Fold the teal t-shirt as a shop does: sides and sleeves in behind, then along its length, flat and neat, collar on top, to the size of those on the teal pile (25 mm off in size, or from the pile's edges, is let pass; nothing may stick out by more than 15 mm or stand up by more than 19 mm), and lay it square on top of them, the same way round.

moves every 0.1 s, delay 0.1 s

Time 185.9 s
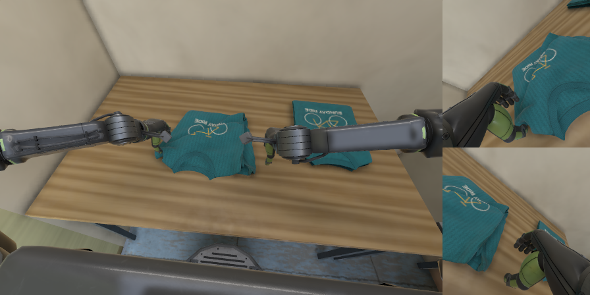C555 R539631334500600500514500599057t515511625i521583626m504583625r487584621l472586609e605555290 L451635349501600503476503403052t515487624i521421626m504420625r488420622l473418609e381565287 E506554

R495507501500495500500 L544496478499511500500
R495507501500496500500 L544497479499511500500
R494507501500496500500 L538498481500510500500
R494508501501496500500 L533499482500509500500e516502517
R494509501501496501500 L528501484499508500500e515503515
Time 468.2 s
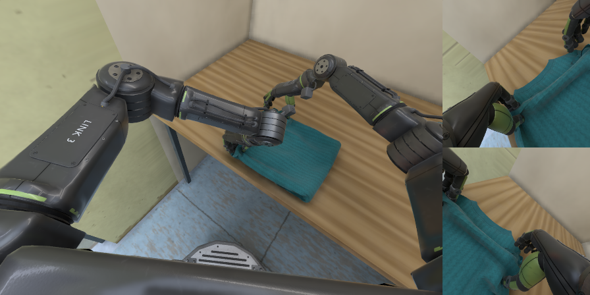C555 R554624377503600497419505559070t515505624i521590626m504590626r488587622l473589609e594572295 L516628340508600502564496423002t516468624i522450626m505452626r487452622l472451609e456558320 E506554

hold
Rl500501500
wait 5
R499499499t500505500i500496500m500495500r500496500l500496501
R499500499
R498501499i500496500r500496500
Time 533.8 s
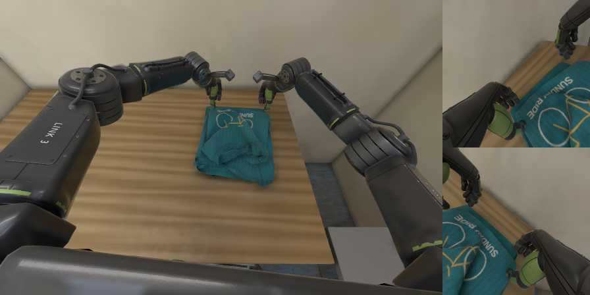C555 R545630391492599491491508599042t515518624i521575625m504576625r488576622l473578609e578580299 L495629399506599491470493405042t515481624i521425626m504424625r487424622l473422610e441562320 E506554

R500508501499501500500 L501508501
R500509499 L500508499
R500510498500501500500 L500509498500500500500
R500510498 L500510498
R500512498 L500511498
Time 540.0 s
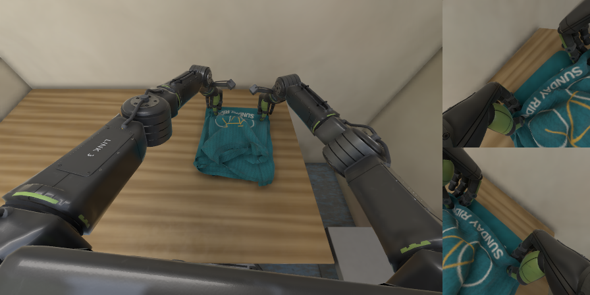C555 R544644392492599487493512599004t515530624i517549625m504549625r488547622l473549609e569583301 L496643400504598482470484406006t516469624i521447625m505448626r487452622l473451609e462573317 E506554

R501500498 Lt505457477i498524488m502515492
Rt505543478i498474486m501487493 L498499497t506456477i498526488m504516493
Rm501486493 Lt506455476
Rt505543477 Lt506454476i498527487m503516492
Rt505544477 Li497527486
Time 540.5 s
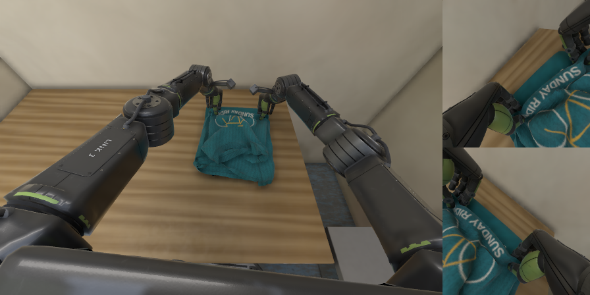C555 R545644392492599487493512599002t516532624i521550626m503548626r487547622l473549609e569583301 L496643400504598482470484406005t516469624i521448626m503450627r487452622l473451609e463573316 E506554

Lt505453475e504500498
Lt505453475i497527486
hold
Rm503486492
hold
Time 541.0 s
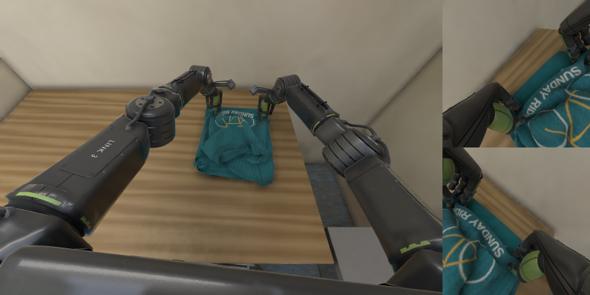C555 R545645392492599487493512599002t516532624i521551626m503548626r487547622l473549609e569583301 L496643400504598482470485406005t516469625i521449626m505449627r487452622l473451609e464573316 E506554

Ri497473485
Rt505544476
hold
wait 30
R500499499502500500500 L499499498502500500500e483500502
R500498499504500500500 L498499498505500500500
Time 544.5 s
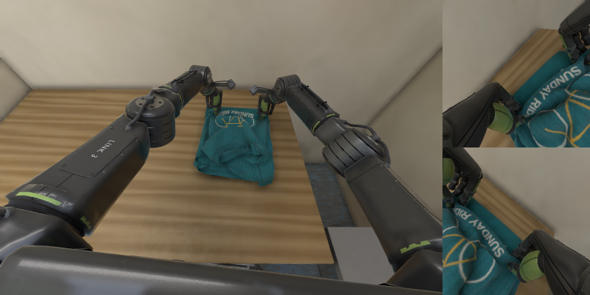C555 R545645392492599487493512599002t517532624i521551626m504549626r487547622l473549609e569583301 L496643400504598483470485406005t516469625i521449626m505449627r487452622l473451609e464573316 E506554

R500498499505501500500 L497498497507499499500
R500497499507501500500 L496498497509499498500
R500496500510501501500 L496498498511499497500
R500497501511501501500 L497498499513498496500
R500497502510501501500 L497498500512498496500m501517490
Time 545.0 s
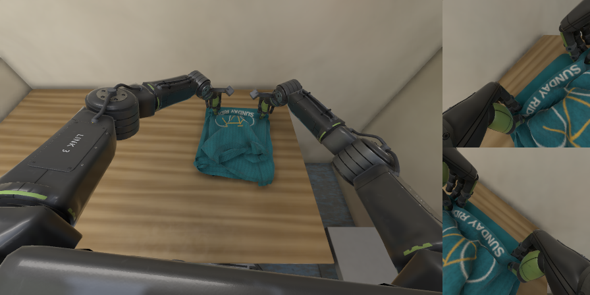C555 R545643393491600503494497600002t517532624i521551626m504549626r487548622l473549609e577589296 L495643401508600501472503404005t516469625i521449626m505449627r487452622l473451609e441569319 E506554

R499498503509501501500 L497499501509499497500
R499499505508500501500 L497500502507500498500
R499500505506500500500 L497500503507500498500t505453474
R499499505506500500500 L496500503507499498500
R499499505506500501500 L496500504506499498500
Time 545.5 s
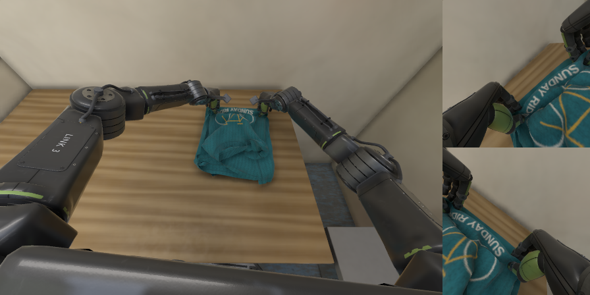C555 R544643397491598516495483598002t517533624i521551626m504549627r487548622l473549609e578592294 L494642403513598515473517405004t516468625i521448626m503449627r487452622l473451609e436570319 E506554

R499500506506500501500 L496500505506500498500
R499500506506500500500 L497500506506500498500
R498500506506500500500 L497501505506499498500
R499500506506500501500 L497501506506499499500
R499501506506499501500 L497501506506499499500
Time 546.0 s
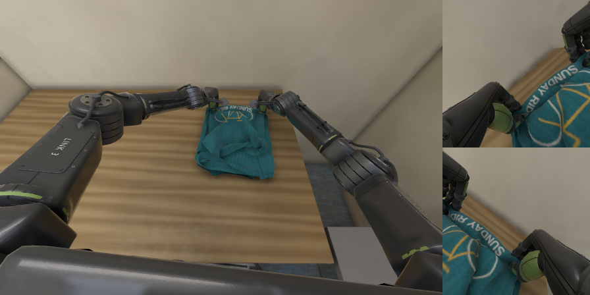C555 R544643401490596527495473596002t517533624i521551626m504549627r487548622l473549609e577593294 L494642406515596524474527407004t516467625i521448626m503449627r487452622l473451609e435574318 E506554

R498501506505499500500 L497502506506499498500
R498501506505500500500 L497502506505500498500
R499501505 L497502505504500499500t505454475
R499502504503500500500 L497502505
L498502504502499500500
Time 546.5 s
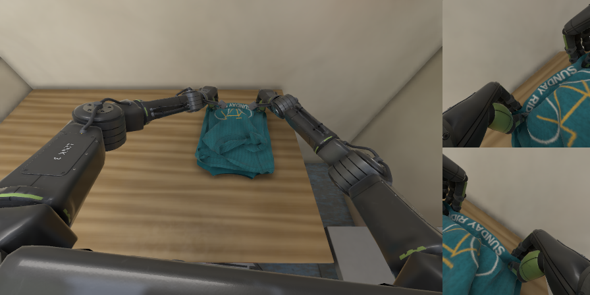C555 R543643405489594534494466594002t517533624i521552626m504549627r487548622l473549609e575594295 L493642409518594531475534409004t517467625i521447626m503449628r487452622l473451609e435577317 E506554

R500501501 L498502502502499500500i496529485
hold
L498502501501500500500
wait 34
R500500500 L499501501
R500499501501501500500 L499500502
